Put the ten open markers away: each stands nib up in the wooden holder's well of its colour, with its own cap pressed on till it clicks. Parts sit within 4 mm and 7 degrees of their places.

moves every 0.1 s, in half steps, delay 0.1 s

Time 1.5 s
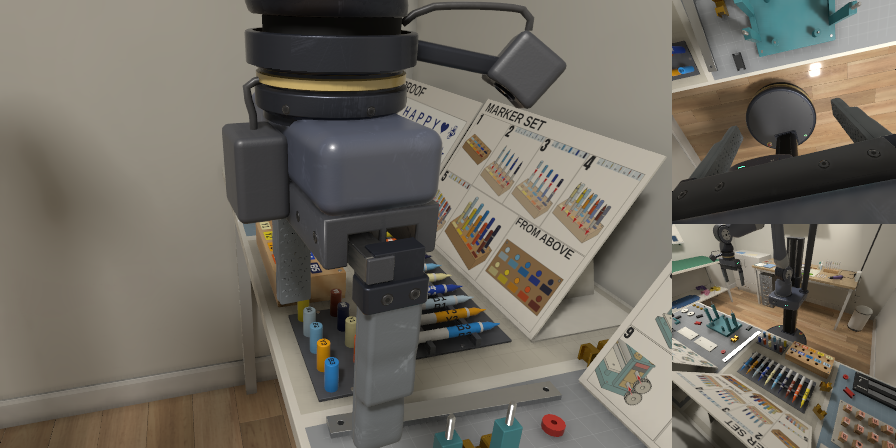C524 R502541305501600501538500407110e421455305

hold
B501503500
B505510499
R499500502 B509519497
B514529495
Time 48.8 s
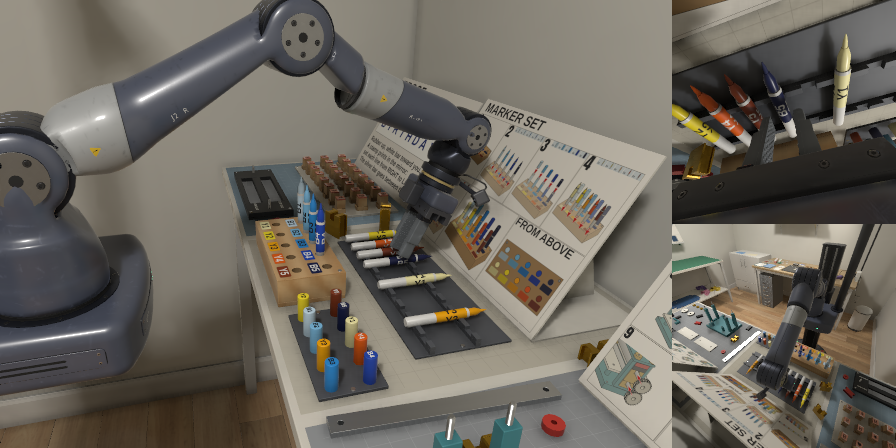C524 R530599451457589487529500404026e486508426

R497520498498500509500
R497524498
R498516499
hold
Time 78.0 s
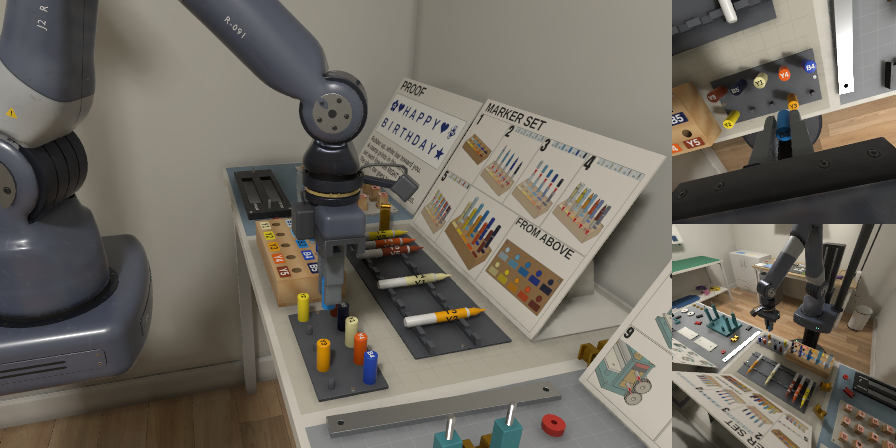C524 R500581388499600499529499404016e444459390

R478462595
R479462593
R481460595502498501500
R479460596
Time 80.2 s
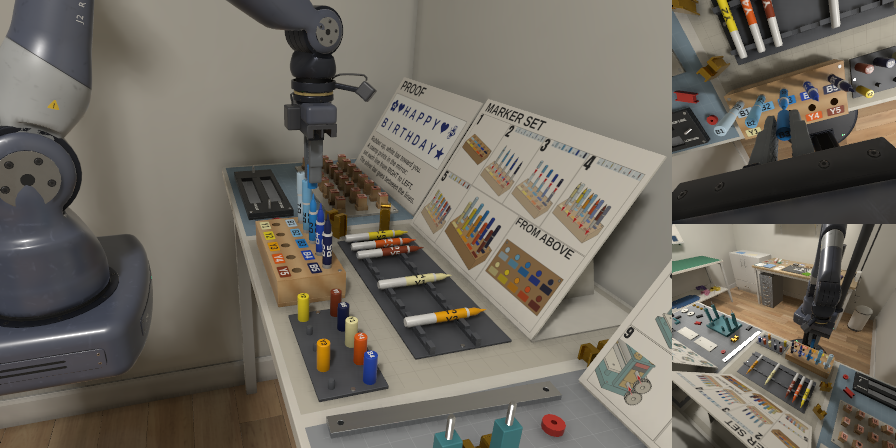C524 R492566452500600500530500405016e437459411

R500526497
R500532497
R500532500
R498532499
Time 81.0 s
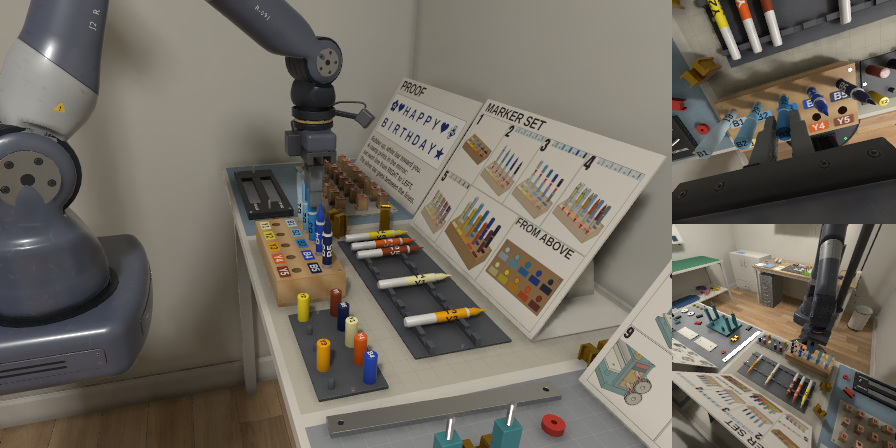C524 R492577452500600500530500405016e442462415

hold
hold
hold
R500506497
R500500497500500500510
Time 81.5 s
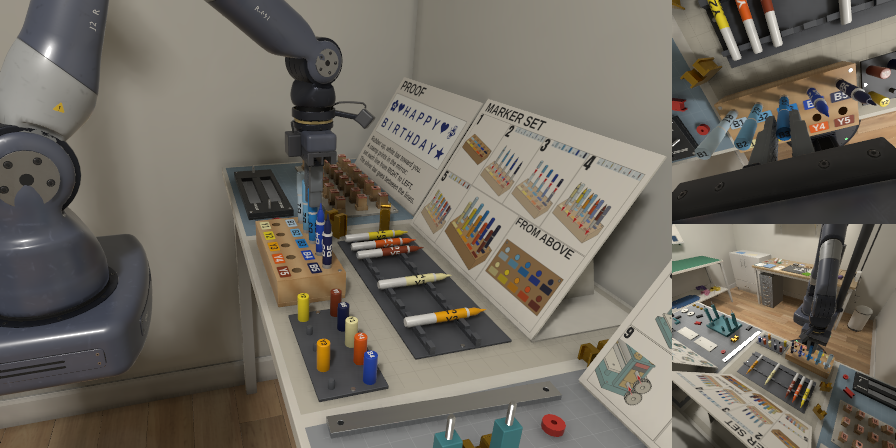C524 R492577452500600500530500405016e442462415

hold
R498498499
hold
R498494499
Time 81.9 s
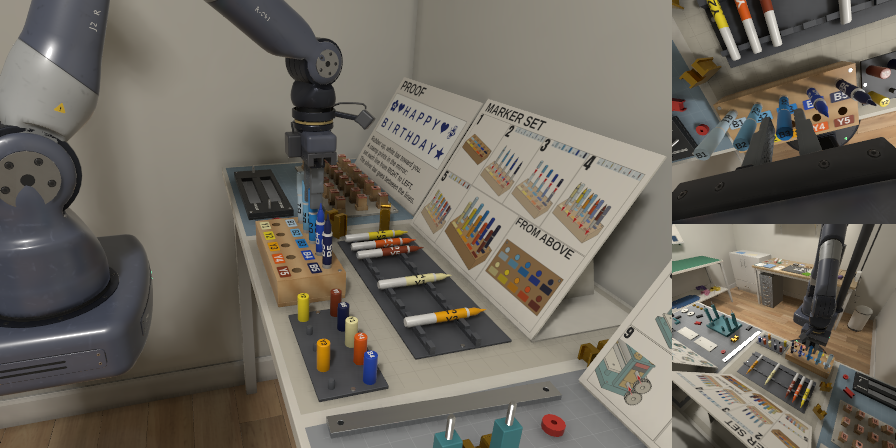C524 R492577452500600500530500405026e442462415

R500478497
R501458496
R503446487
R506446474
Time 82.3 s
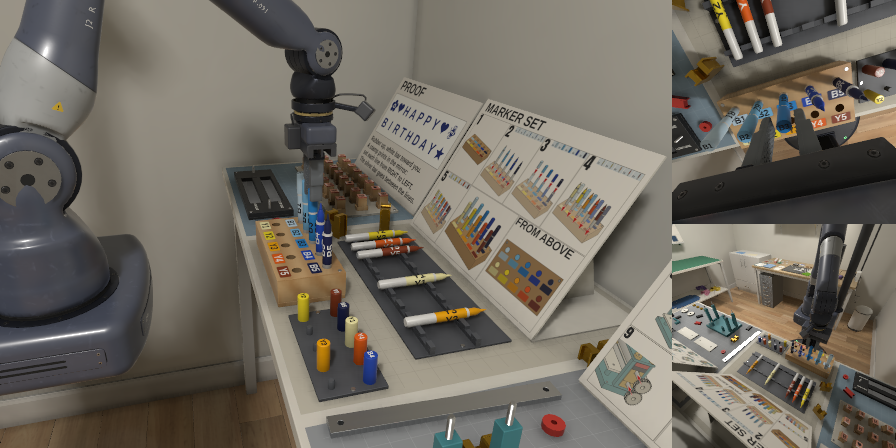C524 R492573452500600500530500405026e439460413

R512458446
R521474419
R528488404
R530500398
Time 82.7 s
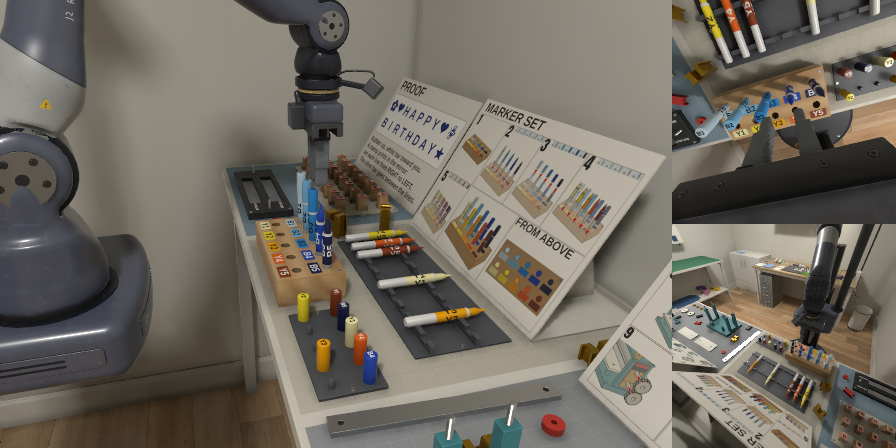C524 R495564441500600500530500405026e435457406

R532512400500502500500
R529524403
R527536406499500502500
R525544408
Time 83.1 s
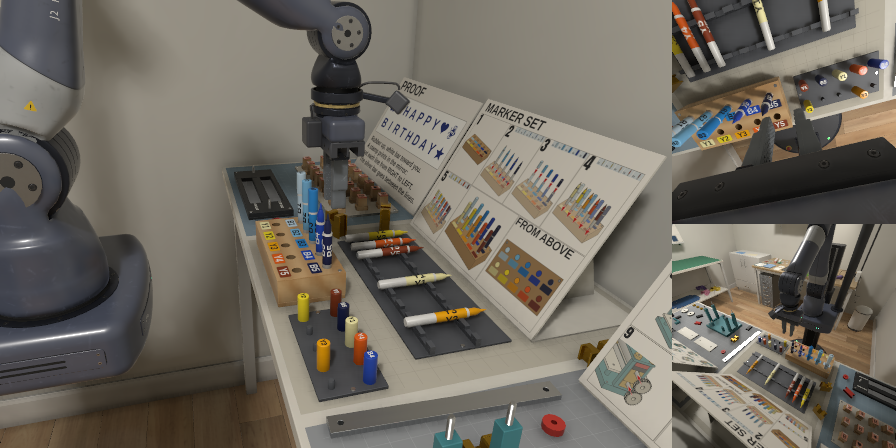C524 R502566420500600501529501404026e437457400

R526550410
R523552413
R520556414
R519554415
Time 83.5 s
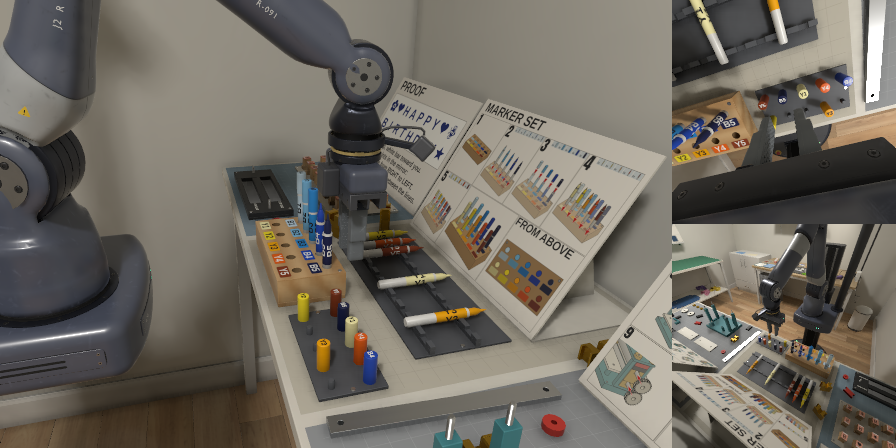C524 R508576400499600501529501404026e447461394

R519554415
R519554418
R515544433
R510532452
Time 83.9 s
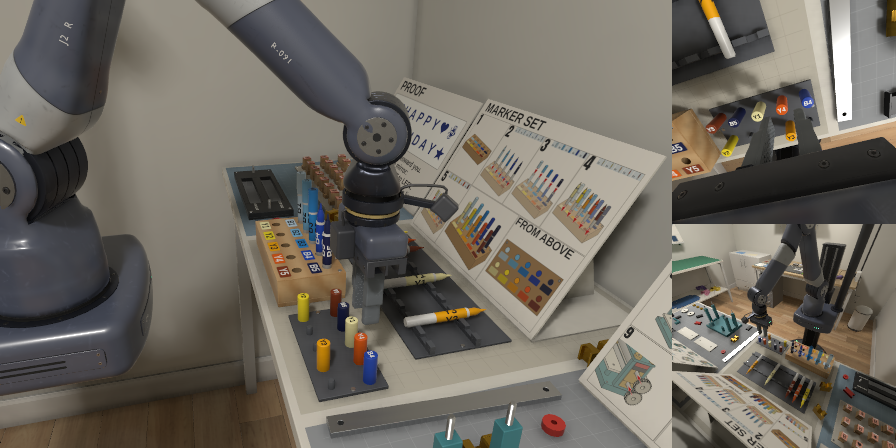C524 R513589382499600500529501404026e458467387

R503516477
R501504493
hold
hold
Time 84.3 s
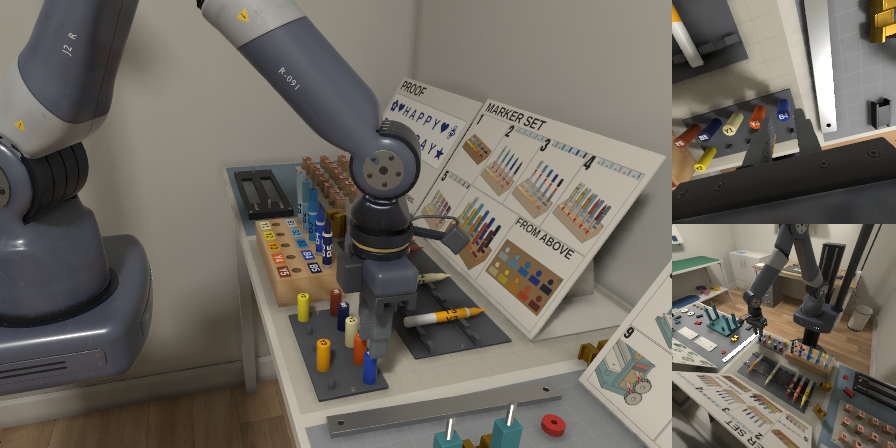C524 R515593375499600500529500404026e461469383

hold
hold
R499498502
R498498503
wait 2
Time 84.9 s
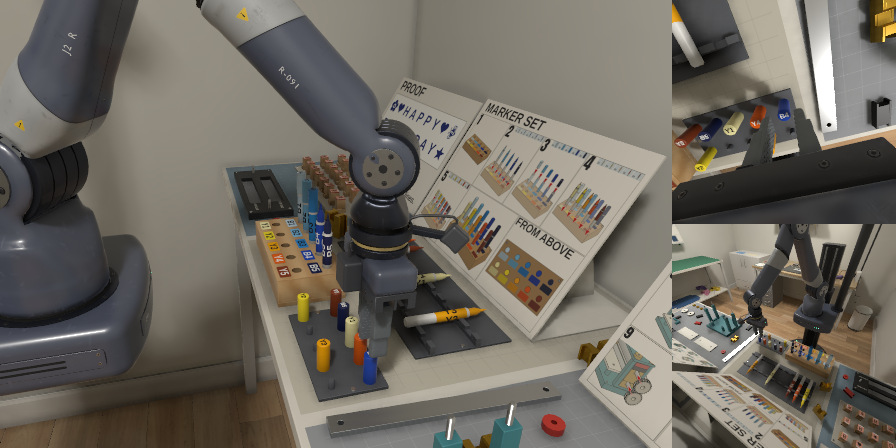C524 R514593376500600500529500404026e461469383

hold
R498520499
R498538499
R498546499
R499540502
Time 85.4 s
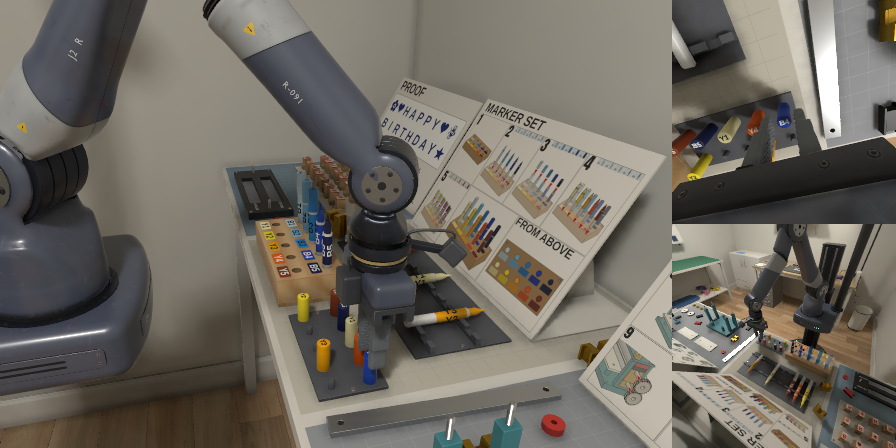C524 R515598376499600500529500404026e464471383

R499524502
hold
R498500499
R498500499501498498474
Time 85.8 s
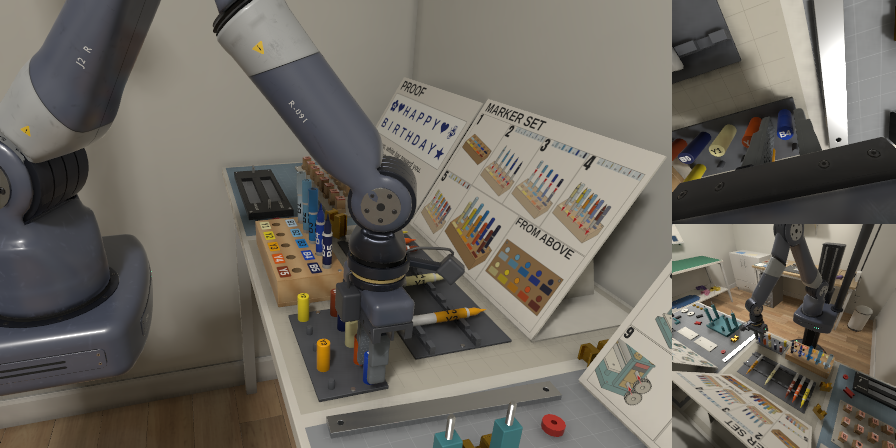C524 R514603376499600500529500404026e468474383

hold
R498498499500500500500
hold
hold
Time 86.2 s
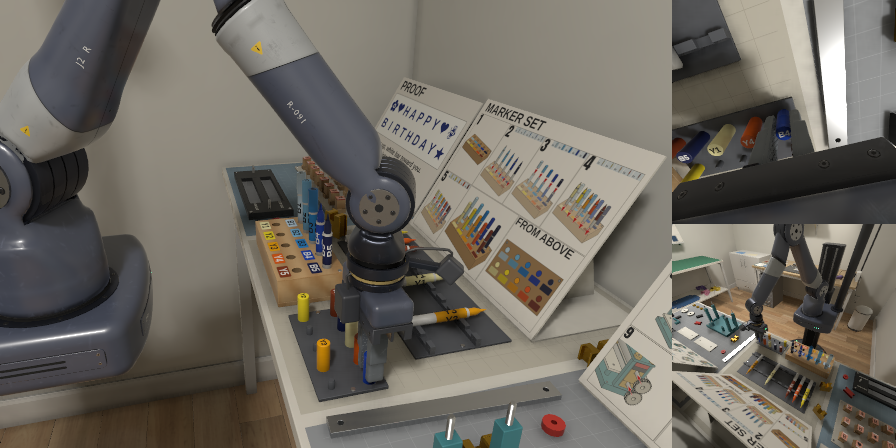C524 R514603376500600500530500405016e468474382

hold
R499476502
R499452502
R497428510
R494416523
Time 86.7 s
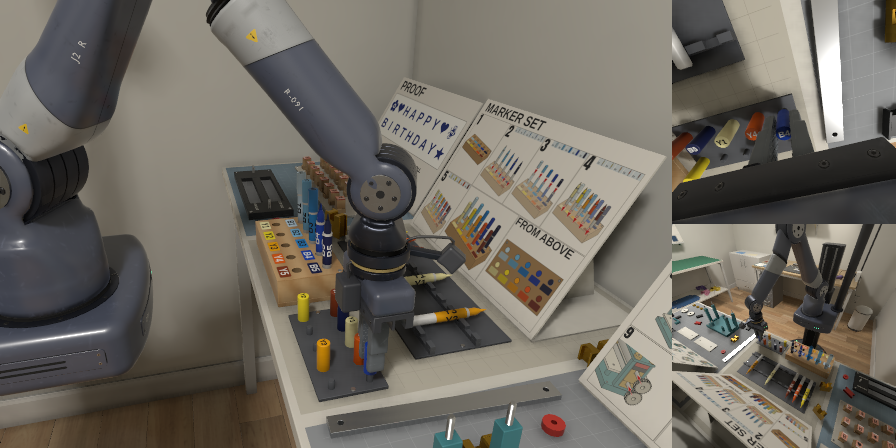C524 R514598376500600500530500405016e464471383

R488420547
R482432570
R479444583
R476450588500502500500
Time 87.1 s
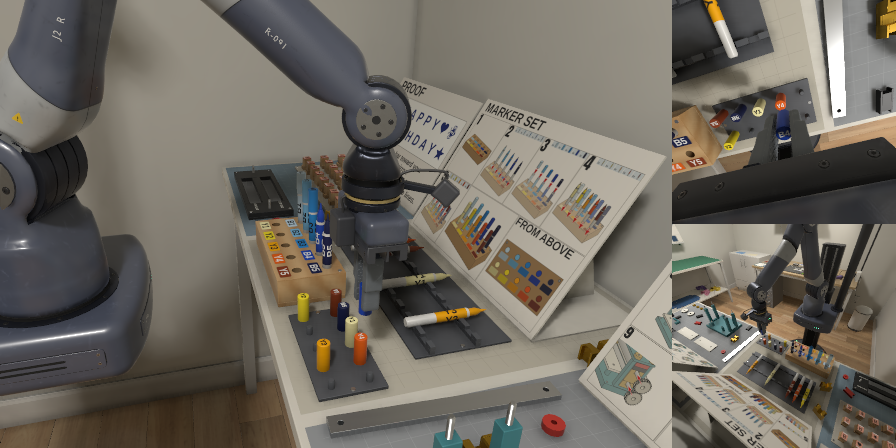C524 R512581386500600500530500405016e452463389

R474454590
R475454592
R475454592
R475454592
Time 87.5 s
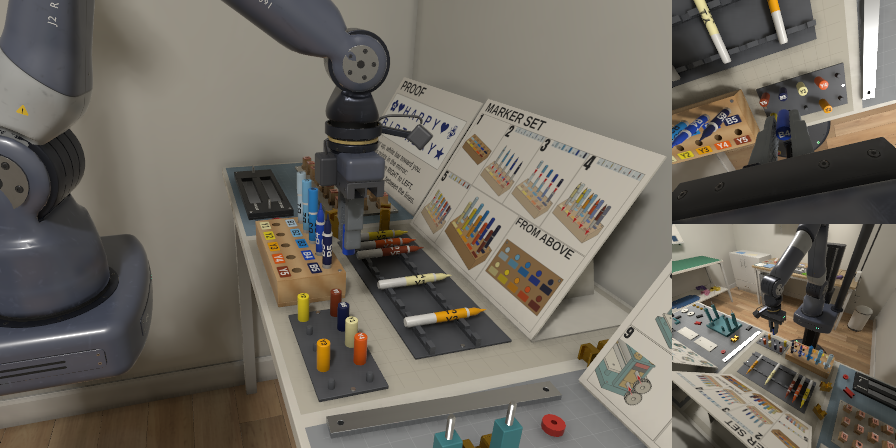C524 R506571405500600499529499404016e442458396

R473456591503498500500
R473464591
R473486588
R474508587500500500500
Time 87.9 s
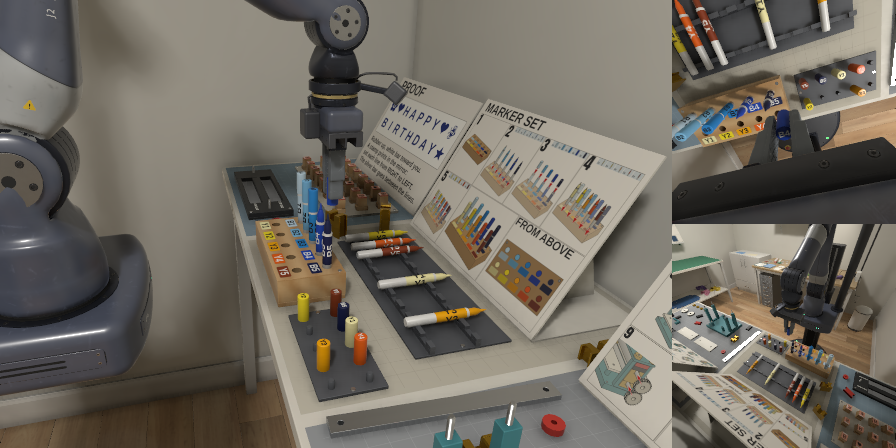C524 R500561426500600500530500405016e434456401

R480524566
R488530544
R495520519
hold
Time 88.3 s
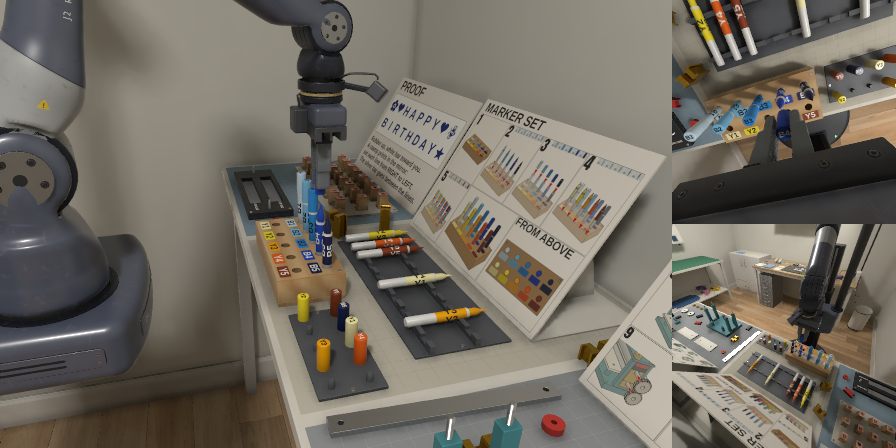C524 R496565441500600500530500405016e436458407

hold
R498498499
R498502499
R498512496
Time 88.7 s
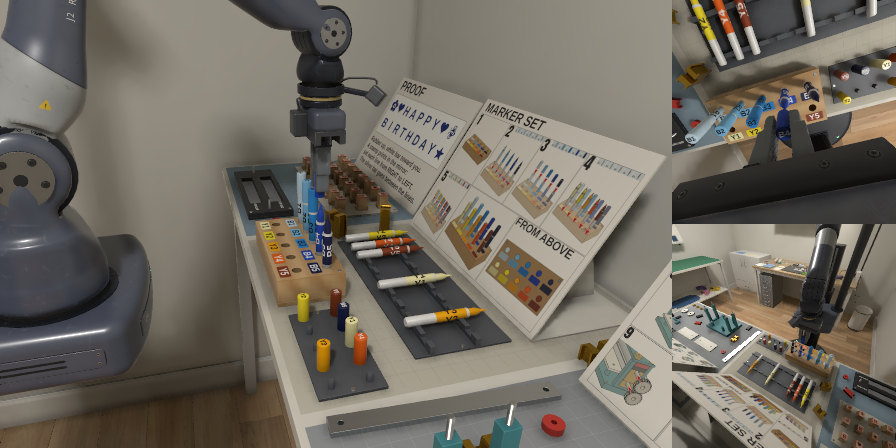C524 R496566441500600500530500405016e436458407

R498526496
R500532497
R498534499
R498532499
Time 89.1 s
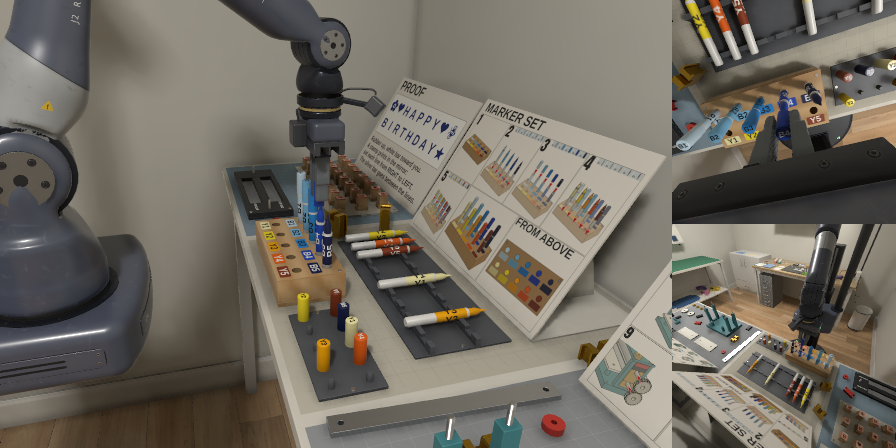C524 R495571441500600500530500405016e439459408

R500528500
R501524498
R500518497
R497514498
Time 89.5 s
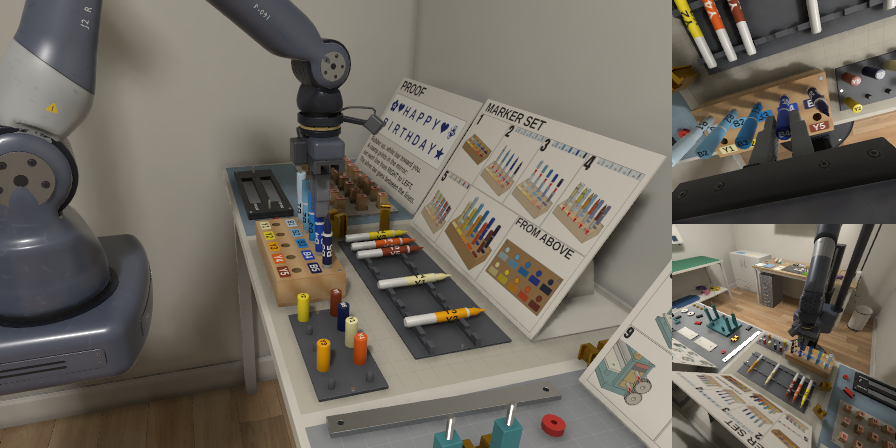C524 R496577441500600500530500404016e442461410

hold
hold
R498506499
R498500499499500502510
hold
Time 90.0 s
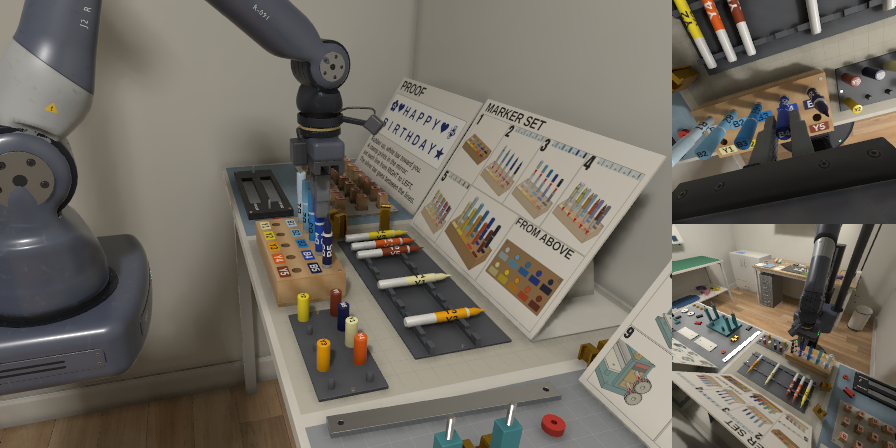C524 R496577441501600500530500404016e442461410

R498498499
hold
R498494499
R500476497
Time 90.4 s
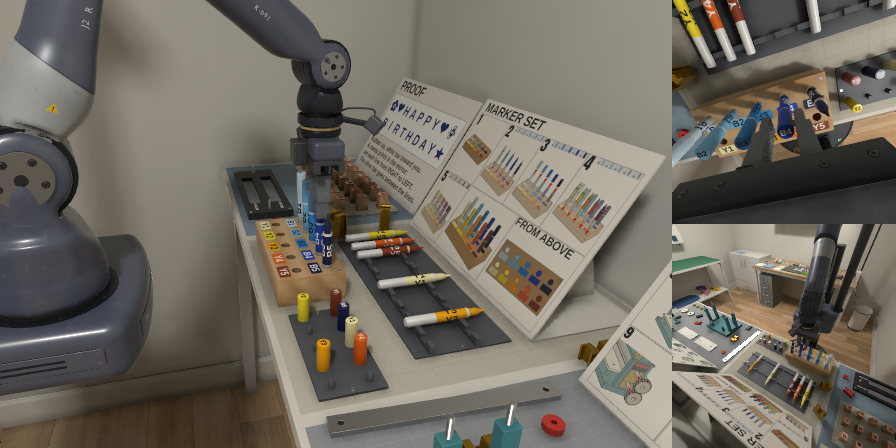C524 R495577441500600500530500404026e442461410

R498458496
R490450490
R480454477
R474476456500500503500
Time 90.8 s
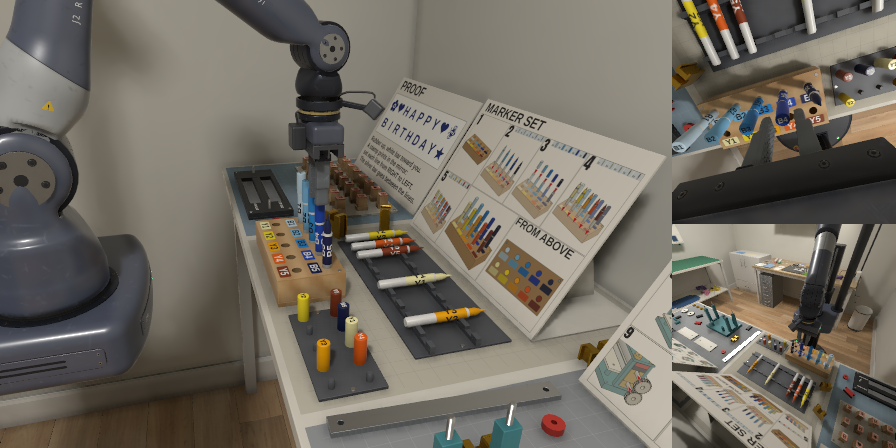C524 R495570440500600500530500405026e437458408

R473500438
R490530423
R508552417499500502500
R527564419
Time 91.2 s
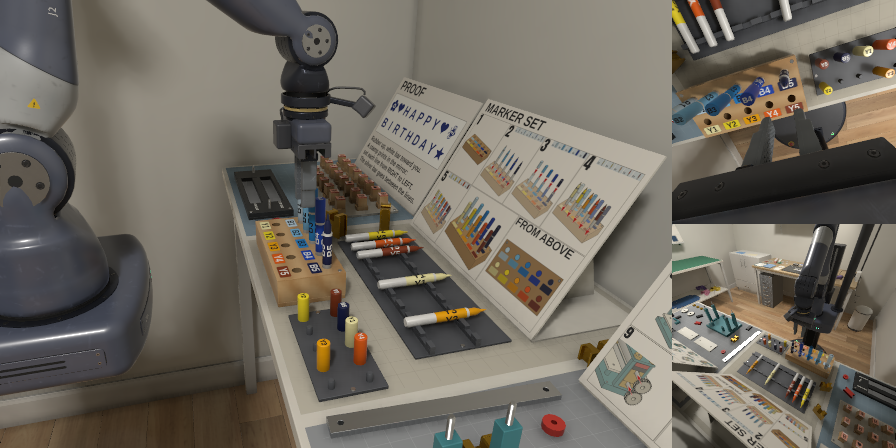C524 R491569428499600500530500405026e432456402

R542566426
R549570429
R551566436500500497500
R544552448501500496500
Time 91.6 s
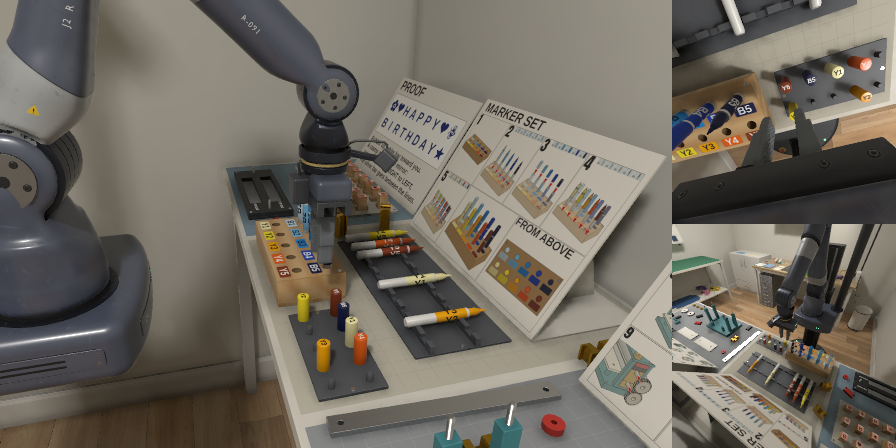C524 R499584411498600500530500404026e447461400

R531538461
R515518481
R505506494
hold
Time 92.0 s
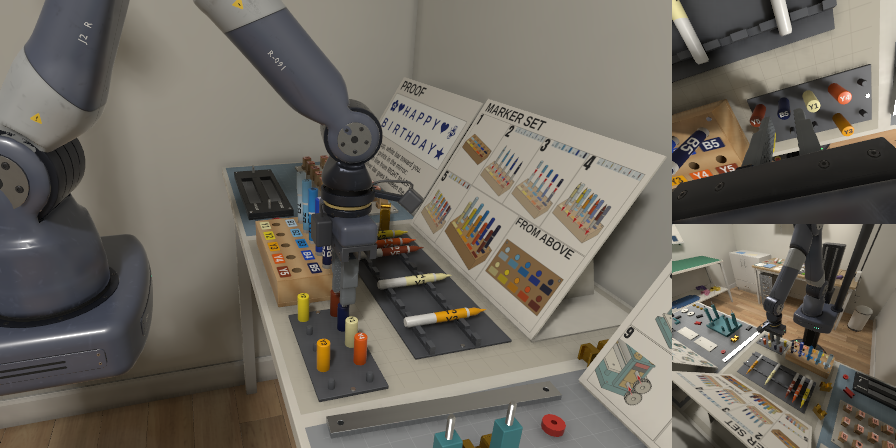C524 R506593403499600500530500404026e457466397

hold
R499520502
R499540502
R499546502
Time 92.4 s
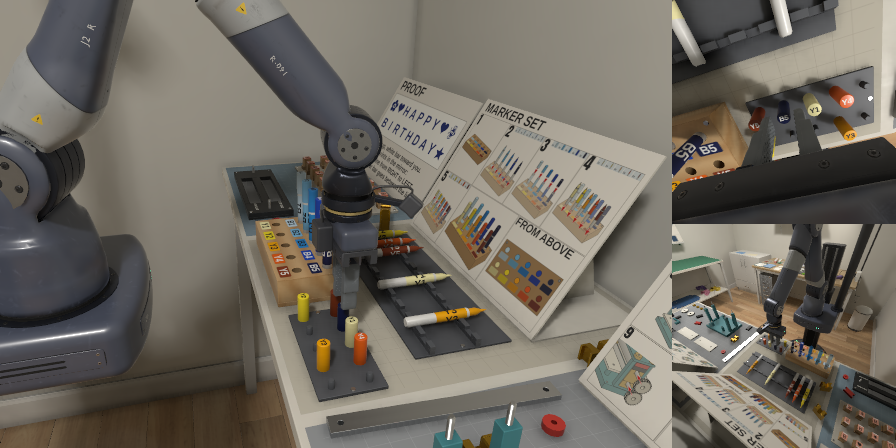C524 R506596403500600500530500404026e458467397

R497542500
R498526499
hold
hold
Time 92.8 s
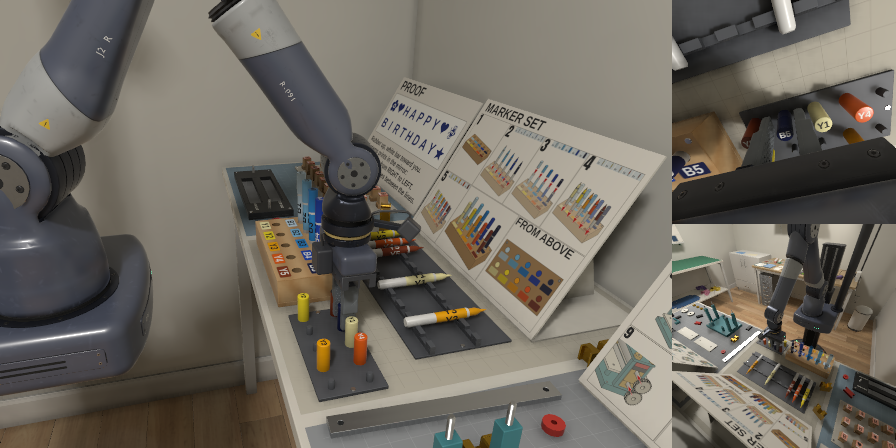C524 R506603403500600500530500404026e464471398

R497498500500500500474
hold
R498500499
hold
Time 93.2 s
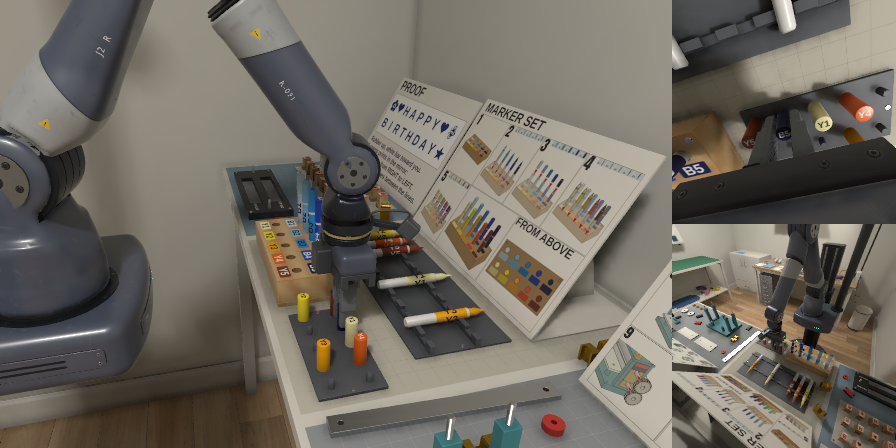C524 R506603403500600500530500404017e464471398

hold
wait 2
R500478500
R500454500
R497426507
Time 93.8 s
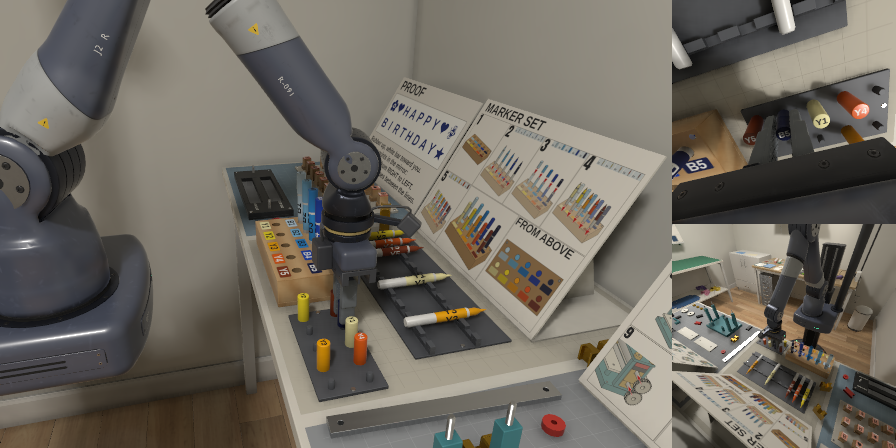C524 R506600403500600500530500404016e463470398

R493410518
R493404535
R488410550501502498500
R487416558
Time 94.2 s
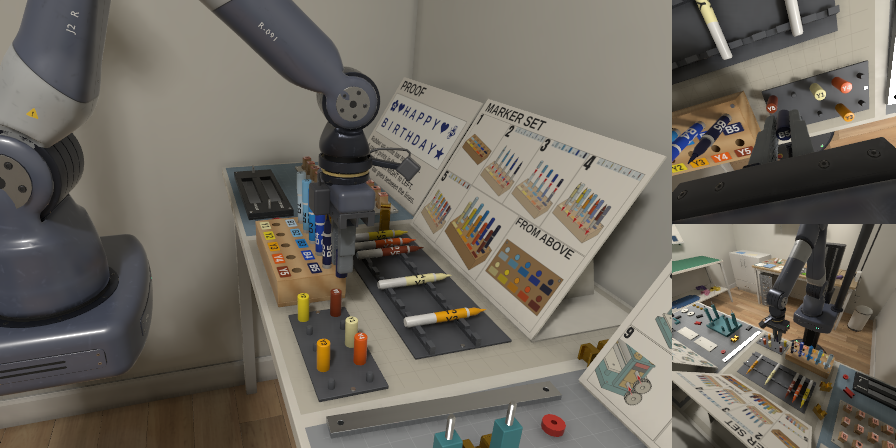C524 R505581409500600500529500404016e449462398

R485422560500500500500
R484440562
R484462559
R486488553
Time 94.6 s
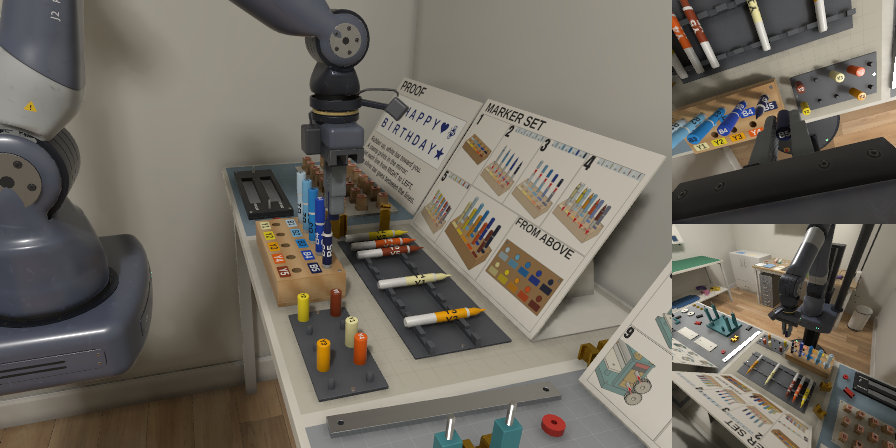C524 R501566422501600500529499404016e437457400

R488504544
R492506527
hold
hold
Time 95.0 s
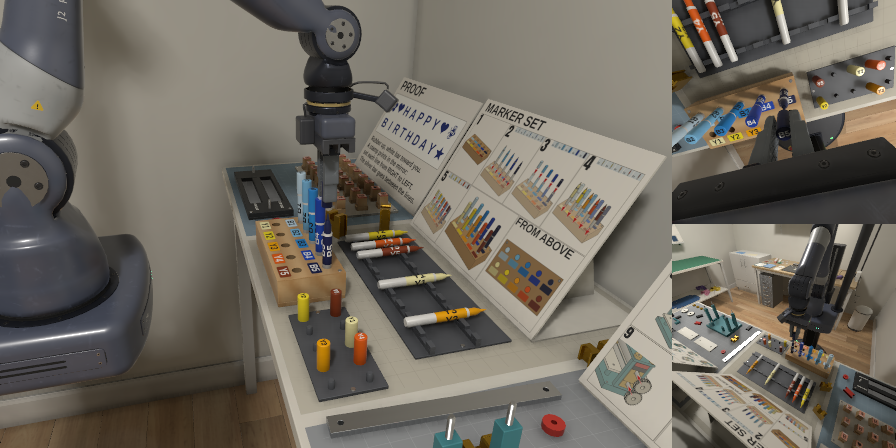C524 R499566430500600500529500404016e436457403

hold
hold
R498500499
hold
R500500497
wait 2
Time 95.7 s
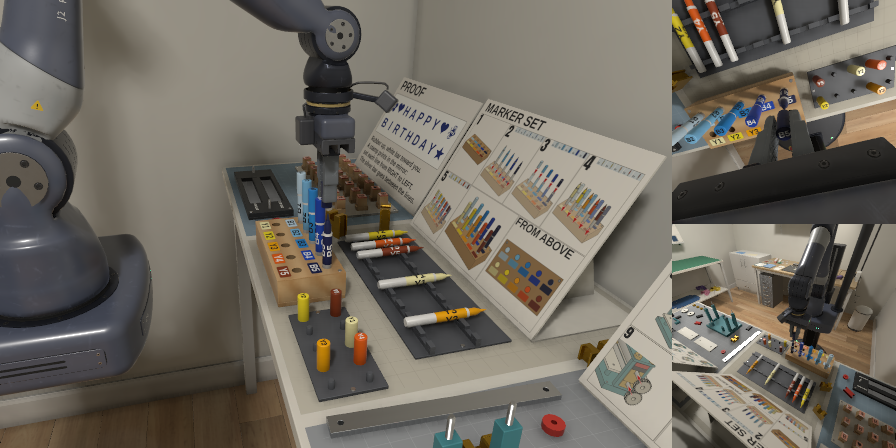C524 R499566430500600500529500404016e436457403

hold
R498514499
R498528499
R500534500
R500534500
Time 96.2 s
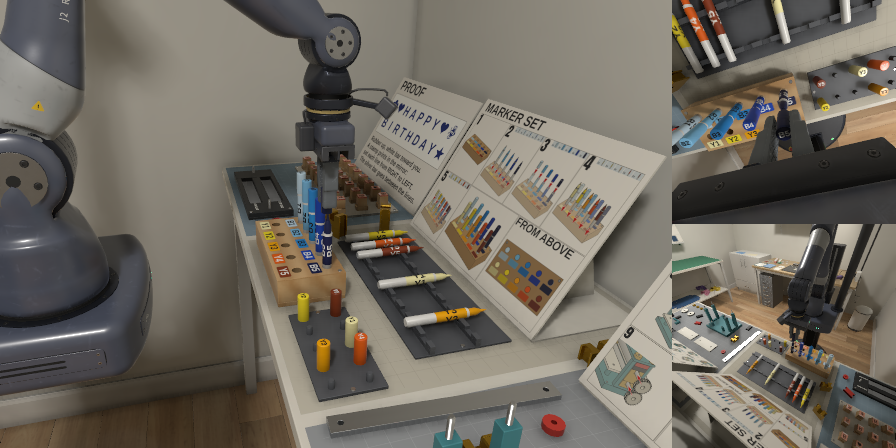C524 R499569430500600500529500404016e438458404

R498532499
R498528499
R498524499
R498520499
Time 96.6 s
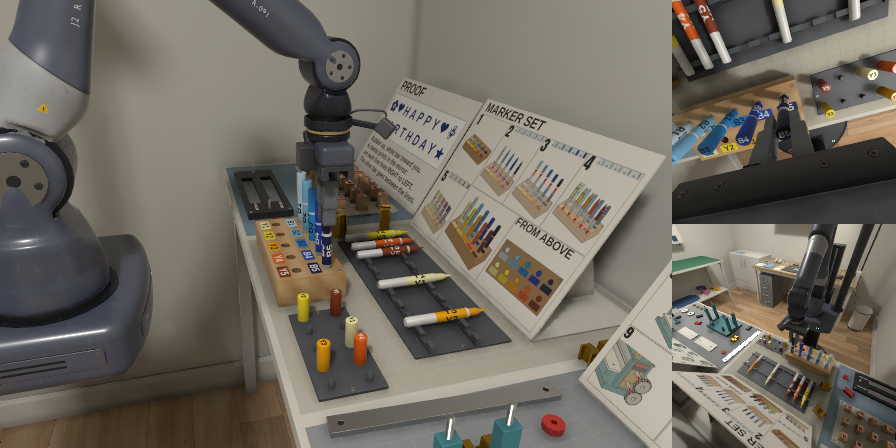C524 R499576430500600500529500404016e442460406

hold
hold
R498508499
R498502499499500502510
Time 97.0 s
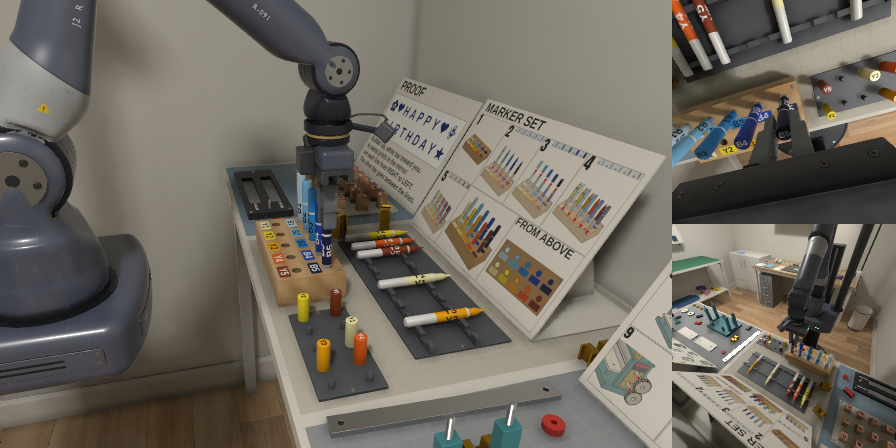C524 R499577430501600500529500404016e443460406

R498500499
hold
hold
R500494497
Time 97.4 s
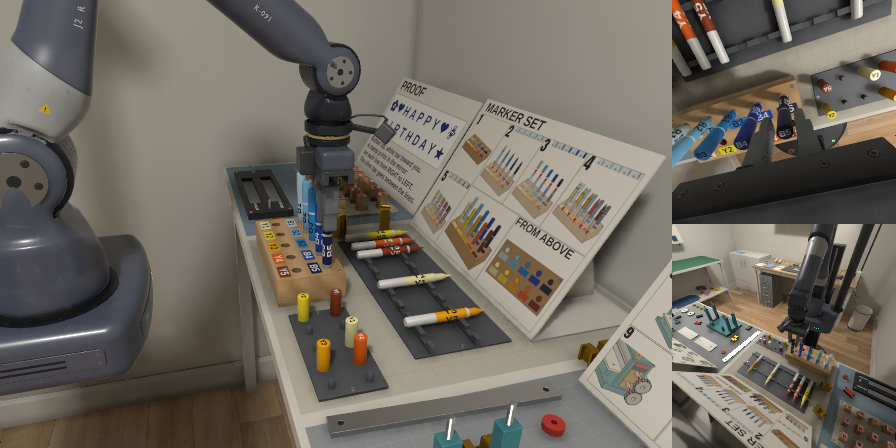C524 R499577430500600499529499404026e443460406

R500478497
R501462498
R506460502502500501500
R513468503499500504500
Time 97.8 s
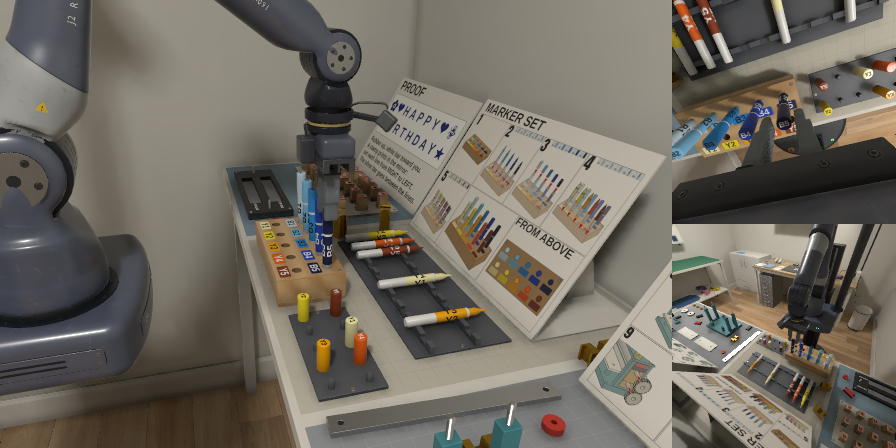C524 R499572430500600500529500404026e440459405

R535492505498500509500
R553520507496500515500
R567544505495500516500
R574556503493500518500
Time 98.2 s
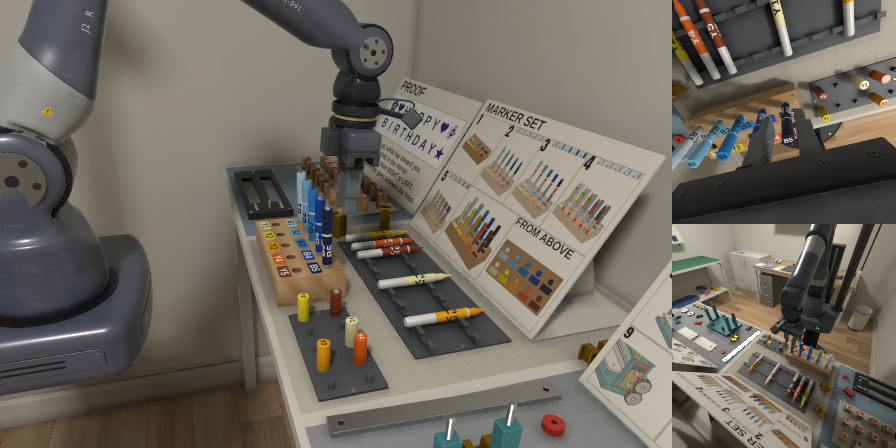C524 R508572432492600497529500404026e447462407

R574562500495500519500
R573562502496500517500
R573562502496500515500
R567558502494500513500
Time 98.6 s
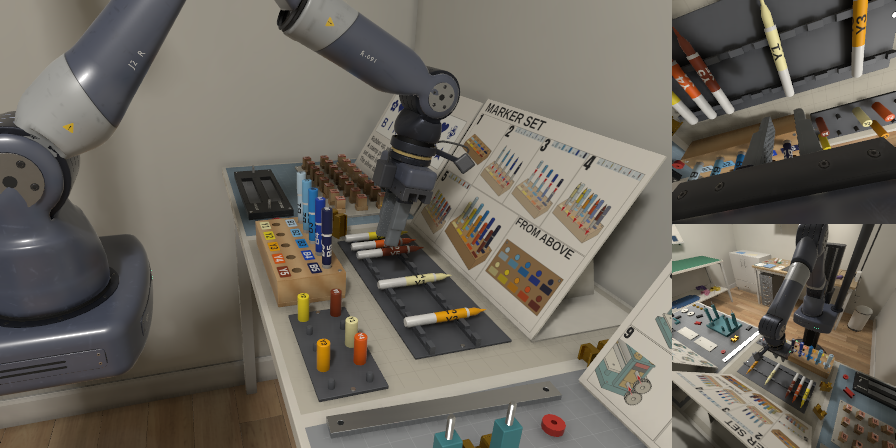C524 R524586433478597493529500404026e469478413

R553548501497500510500
R536532500499500507500
R518514499
hold
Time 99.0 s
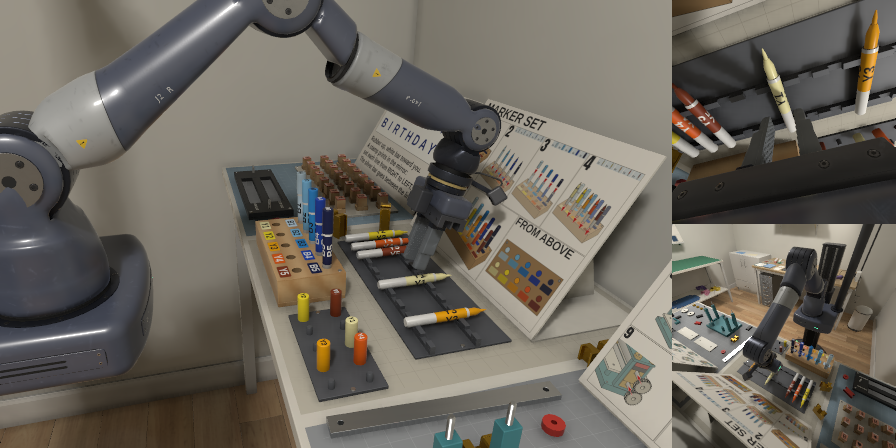C524 R535595433470595491530500404026e483495415

hold
hold
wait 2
R500498500
hold
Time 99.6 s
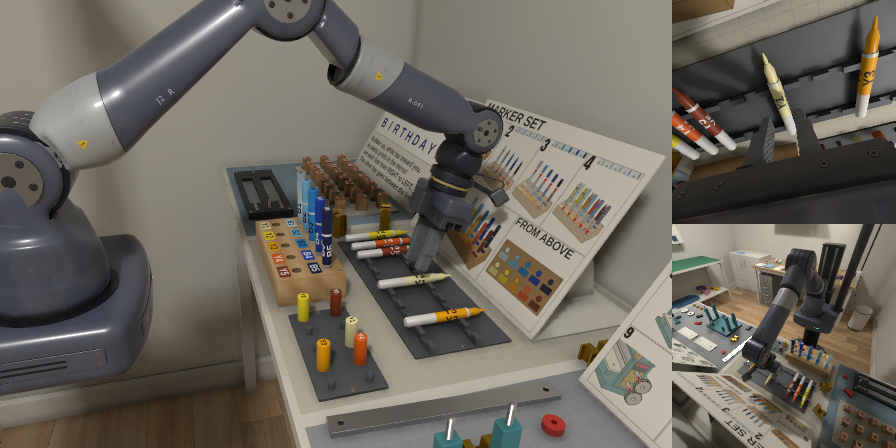C524 R535595433471595491530500404026e483496415

R498498499
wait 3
R498504499498500506500
R498510499496500512500
R500518500493500518500
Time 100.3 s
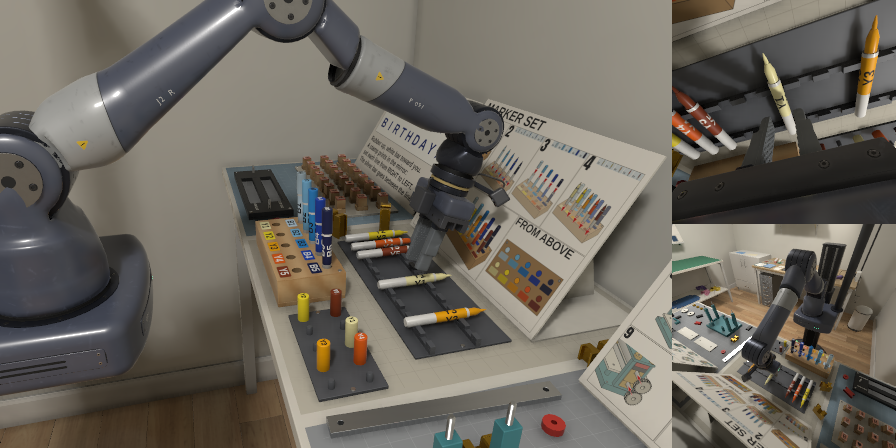C524 R535596433469595491530500404026e484498416

R498518499494500521500
R497518498494502521500
R497514498495502516500
R497520498498500509500
